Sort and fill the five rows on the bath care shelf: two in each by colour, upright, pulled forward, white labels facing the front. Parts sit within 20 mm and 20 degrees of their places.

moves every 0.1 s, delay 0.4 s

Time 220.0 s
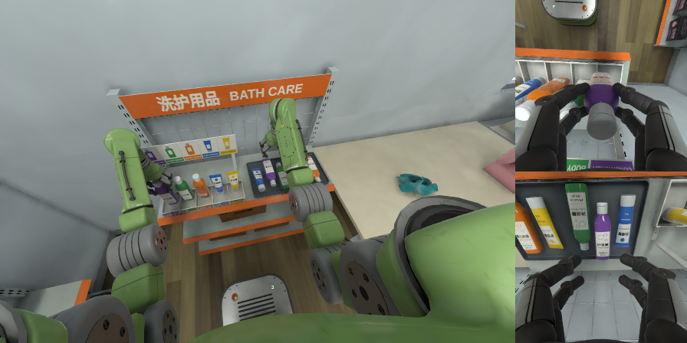C555 R518647386495598520403500477055t518464647i518536647m482536647r482464647e537608300 L402651338501600500403501477031t519523646i518476646m482479645r482522645e432608270

L503514499i501524491m501520492r501479492
Lt499484494i501524491m501520492r501479492
Li501524491m501520492r501479493
Li501524491m501520492r501479493
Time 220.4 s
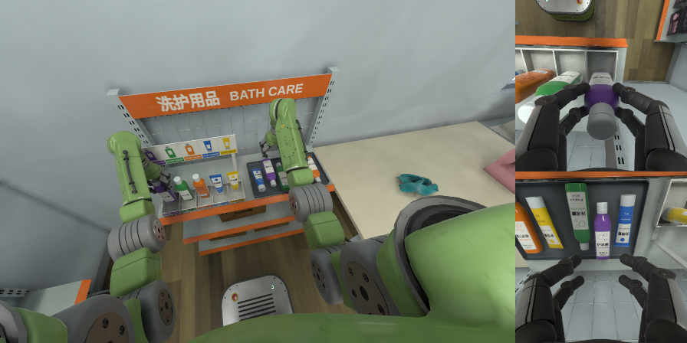C555 R518647385495598520403500477055t518464647i518536647m482536647r482464647e537608300 L395661344501600499402501478031t519523646i518476646m482479645r482522645e428611276

L501500500t499488496i501518494m501516494r501484495
L500501499t500496499i500506499m500505499r500494499
Lt500501500i500499500m500499500r500501500
Lt500501500i500499500m500499500r500501500
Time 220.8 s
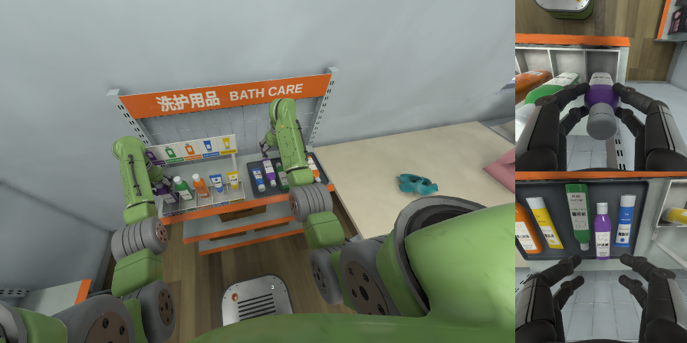C555 R518646385495598520403500477055t518464647i518536647m482536647r482464647e537608300 L395665345500600500403500478031t519523646i518476646m482479645r482522645e428613275

Lt500502500i500499500m500499500r500502500
Lt500502500i500499500m500499500r500502500
L501501499t500505500i500496500m500494500r500506500
L501501499t499506500i500495500m500492500r500507500
L501498499r500506500
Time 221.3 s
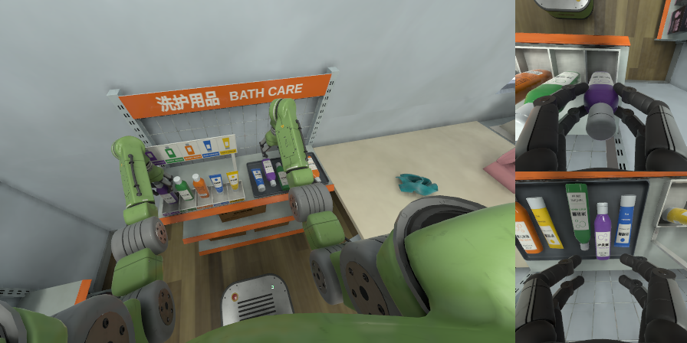C555 R518647386495598520403500477055t518464647i518536647m482536647r482464647e537608300 L395665345500600500403500478035t520525646i518474646m482477646r482523646e428613276

L501487499m500495500r500504500
L501475499500501500500
L500466499500502500500t500500501
L501464499500504500500
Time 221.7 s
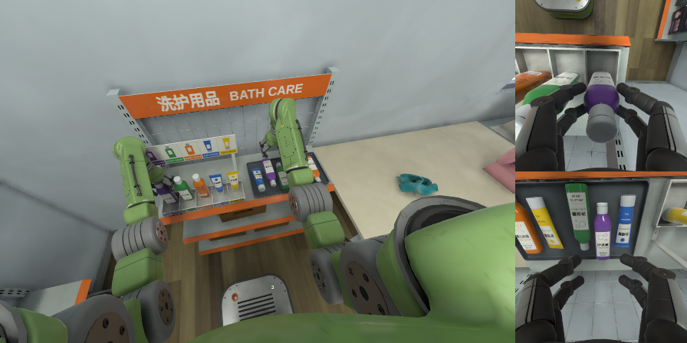C555 R518647386495598520403500477055t518464647i518536647m482536647r482464647e537608300 L395665345500600500403500478045t519530646i518470646m482471646r482529646e428613275

L503470500500506500500
L505478501500507500500
L508484501500508500500
L513487502500509500500
